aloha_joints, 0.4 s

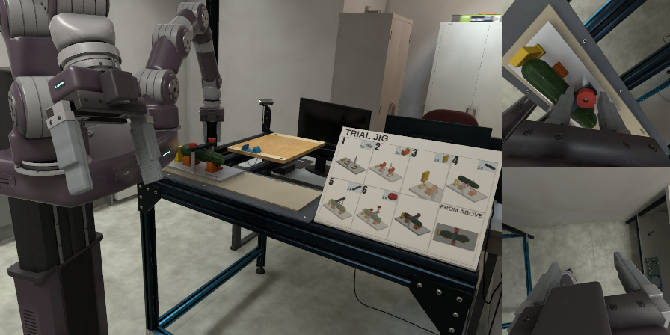R joints 34 -19 24 124 1 23 -23, 336 -374 326, 39 -26 -88, -24 -95 18, 94. L joints 91 38 12 97 1 32 -159, 54 611 127, 1 1 -100, 92 39 1, 42. Torso joints 922. Base. Camera 594 -724 477, -26 92 -31, 96 28 4
[1.589, 0.669, 0.213, 1.685, 0.020, 0.566, -2.779, 0.45, 0.596, -0.330, 0.417, 2.161, 0.011, 0.406, -0.399, 1.00, 0.922, 0.000, 0.000, 0.000]

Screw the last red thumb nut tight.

[1.590, 0.590, 0.205, 1.732, 0.022, 0.577, -2.772, 0.45, 0.600, -0.327, 0.418, 2.160, 0.016, 0.405, -0.407, 1.00, 0.922, 0.000, 0.000, 0.000]
